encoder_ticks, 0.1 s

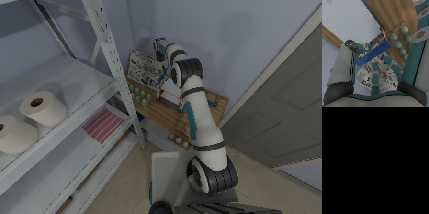R joints -11 57 52 -2 70 -38, 767 134 296, 3 -3 -100, 65 76 -1, 46, tips 0 -31 146, 112 -36 129, 18 25 146, -18 25 147, -112 -36 130. Torso joints 857. Base. Camera 16 185 952, 57 -4 -82, -6 -100 0
1919,2693,2645,2024,2840,1618,46,0,-31,146,112,-36,129,18,25,146,-18,25,147,-112,-36,130,857,0,0,2048

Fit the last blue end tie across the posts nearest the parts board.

1970,2673,2672,2024,2800,1671,46,0,-31,146,112,-36,130,18,25,146,-18,25,146,-113,-36,129,857,0,0,2048
